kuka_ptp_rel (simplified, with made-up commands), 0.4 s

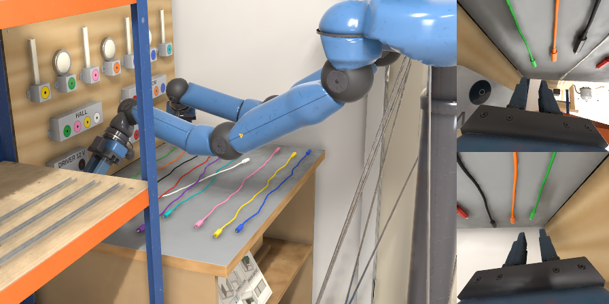R joints -5 49 56 -43 -89 67, 752 -311 77, 26 -66 -71, 93 37 0, 28. L joints -10 52 51 -44 -92 74, 750 261 78, 24 67 -71, -94 34 0, 27. Torso joints 491. Base. Camera -215 1583 690, 37 -87 -32, -92 -39 -2

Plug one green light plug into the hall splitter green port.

R: PTP_REL {A1 -0.01, A2 0.05, A3 -0.11, A4 -0.01, A5 0.03, A6 0.04}
L: PTP_REL {A1 1.24, A2 0.85, A3 -5.91, A4 0.66, A5 5.00, A6 2.57}
